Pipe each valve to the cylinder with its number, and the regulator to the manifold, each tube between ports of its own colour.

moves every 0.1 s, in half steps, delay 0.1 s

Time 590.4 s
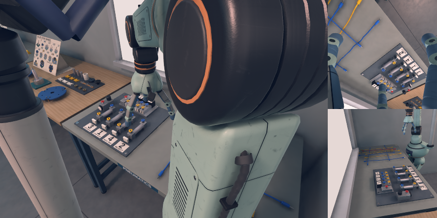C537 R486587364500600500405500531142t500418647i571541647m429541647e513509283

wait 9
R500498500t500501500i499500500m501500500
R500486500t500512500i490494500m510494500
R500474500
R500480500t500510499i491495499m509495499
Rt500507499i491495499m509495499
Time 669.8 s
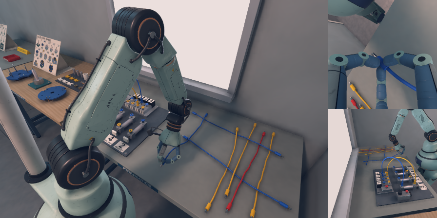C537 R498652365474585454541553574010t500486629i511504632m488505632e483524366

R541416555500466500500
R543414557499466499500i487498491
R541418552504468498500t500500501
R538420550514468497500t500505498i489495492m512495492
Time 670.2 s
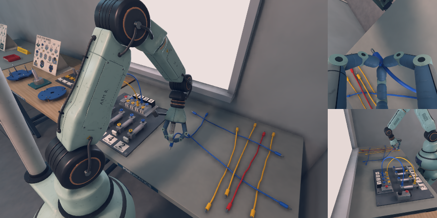C537 R507634377487585450521552583009t500485630i510505632m489505632e475519364

R534426543520470497500
R533426544524472498500
R531428546527472498500i489493492m512495492
R530432544525474499500i488493492
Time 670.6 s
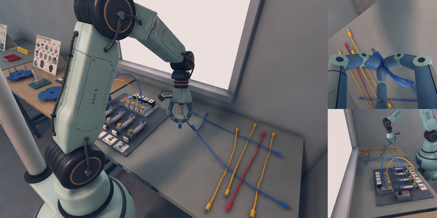C537 R515617387499593462502538593008t500487629i510506632m489505632e467513358

R524432547526474502500t500504499
R517434552527472503500
R503442558527472503500
R485454563526474505500t500504499m513494490
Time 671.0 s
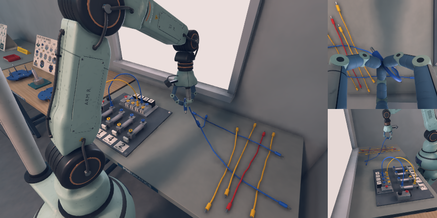C537 R520603399503598482482518597007t500488629i509505633m489504633e463509352

R462478561524472506500
R441506549524472509500
R429524540526472511500
R428532536526472511500
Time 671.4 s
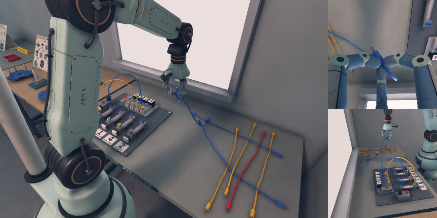C537 R510600411499600500462499592007t500488629i509505633m489504634e459508349

R428536536524474512500
R429538538525474515500
R432540537523472516500
R435540537520472516500
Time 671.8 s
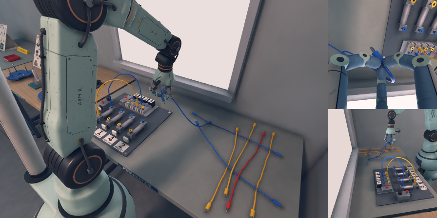C537 R494608420488598517445479581007t500488629i509505634m489504634e455506347

R430544539522476518500
R428548542523482519500
R424550546523490522500
R422552548523496522500
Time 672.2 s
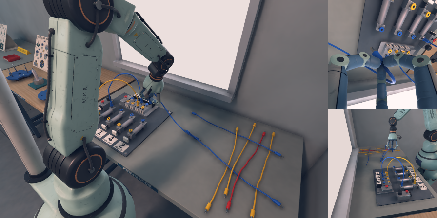C537 R478618429472591529437460566007t500488629i509505634m489504634e457508352

R419556548525498523500
R422556545523500525500
R430556539520500522500i488493490
R442554533519500518500
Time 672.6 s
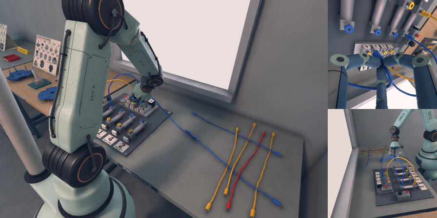C537 R460629440457579543445439557007t500487629i509505634m489504634e460512362

R457552525516502515500
R469550518512500511500
R478548515507500507500
R482546510
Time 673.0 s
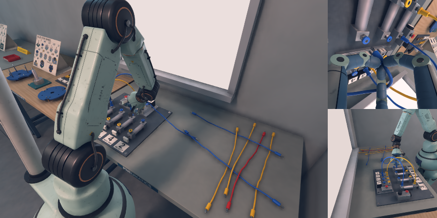C537 R451641445450570551451429550007t500487629i509505634m489504634e464520373

R489532506
hold
hold
hold
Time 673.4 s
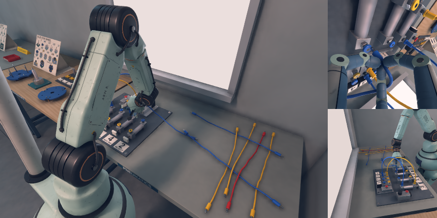C537 R450646446450570552452428550007t500487629i509505634m489504634e466524379

hold
hold
hold
hold
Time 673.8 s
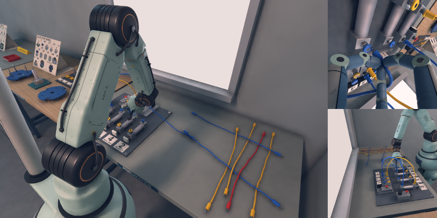C537 R450646446450570552452428550007t500487629i509505634m489504634e466524379

hold
hold
hold
hold
